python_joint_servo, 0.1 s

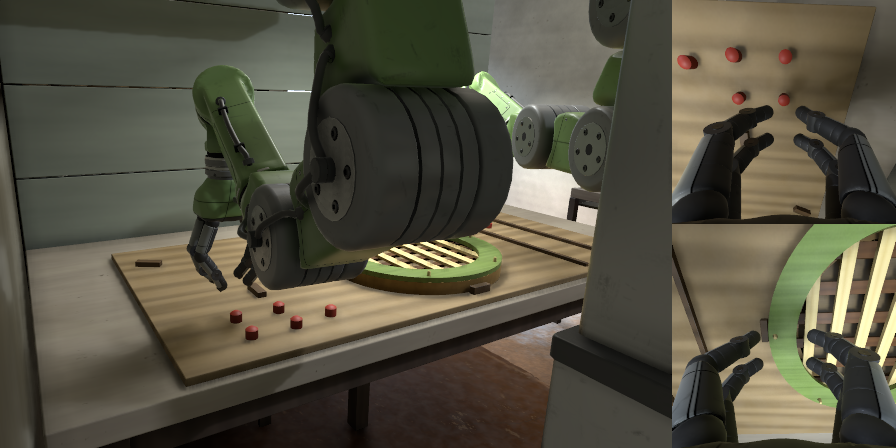R joints 25 5 73 30 128 137 13, 524 -403 95, 0 0 -100, 0 100 0, 52, tips 18 -34 146, 18 34 147, -18 35 146, -18 -34 147. L joints -5 -24 72 69 108 162 23, 450 162 79, 0 -1 -100, -1 100 -1, 24, tips 19 20 147, 18 -20 147, -18 -20 147, -18 20 147. Torso joints 672. Base. Camera -240 411 350, 82 -51 -25, -52 -85 3
right.servo_j([0.435, 0.084, 1.274, 0.516, 2.239, 2.390, 0.233])
right.gripper.move(0.052)
right.move_thumb(0.018, -0.034, 0.146)
right.move_index(0.018, 0.034, 0.147)
right.move_middle(-0.018, 0.035, 0.146)
right.move_ring(-0.018, -0.034, 0.147)
left.servo_j([-0.091, -0.412, 1.261, 1.208, 1.877, 2.835, 0.401])
left.gripper.move(0.024)
left.move_thumb(0.019, 0.020, 0.147)
left.move_index(0.018, -0.020, 0.147)
left.move_middle(-0.018, -0.020, 0.147)
left.move_ring(-0.018, 0.020, 0.147)
torso.move(0.672)
base.move(0.000, 0.000, 0.000)

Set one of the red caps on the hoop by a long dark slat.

right.servo_j([0.435, 0.083, 1.274, 0.516, 2.239, 2.390, 0.233])
right.move_index(0.018, 0.035, 0.146)
left.servo_j([-0.092, -0.371, 1.138, 1.274, 1.919, 2.781, 0.449])
